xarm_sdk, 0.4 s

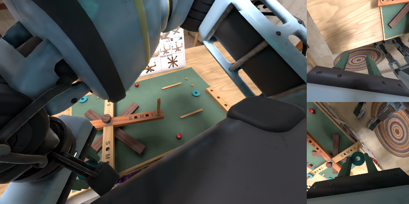R 287 50 1027, 1 0 -100, -78 62 -1, 38. L 415 354 1065, 0 0 -100, -63 -77 0, 50. Base. Head -30 51. Camera 177 -38 1311, 54 -32 -78, -51 -86 0
right.set_servo_cartesian([286.8, 49.6, 1026.7, -179.6, 0.3, -128.3])
right.set_gripper_position(296)
left.set_servo_cartesian([415.3, 354.1, 1065.0, 180.0, -0.1, -39.3])
left.set_gripper_position(390)
base.move(0.0, 0.0, 0.0)
head.move(-30.3, 51.3)

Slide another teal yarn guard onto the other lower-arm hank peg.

right.set_servo_cartesian([286.4, 50.0, 1000.9, -179.6, 0.0, -128.3])
right.set_gripper_position(250)
left.set_servo_cartesian([415.2, 354.1, 1065.2, 180.0, -0.1, -39.3])
base.move(0.0, 0.1, 0.0)
